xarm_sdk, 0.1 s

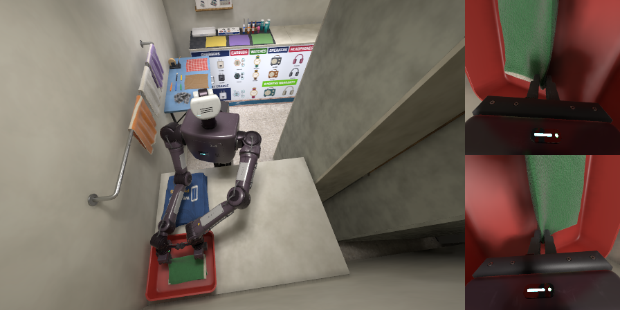R 689 -160 40, 41 13 -90, 87 25 43, 8. L 636 22 41, 42 12 -90, -87 -25 -43, 12. Base. Camera 614 223 1212, -51 -10 -85, -16 99 -2
right.set_servo_cartesian([689.5, -160.5, 39.7, 154.4, -0.3, 106.2])
right.set_gripper_position(60)
left.set_servo_cartesian([635.9, 21.8, 41.2, -154.4, 0.1, -74.1])
left.set_gripper_position(96)
base.move(0.0, 0.0, 0.0)

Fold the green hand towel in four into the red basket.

right.set_servo_cartesian([687.1, -161.3, 41.3, 156.4, -0.2, 106.2])
right.set_gripper_position(238)
left.set_servo_cartesian([633.9, 21.2, 42.0, -156.5, 0.1, -74.2])
left.set_gripper_position(223)
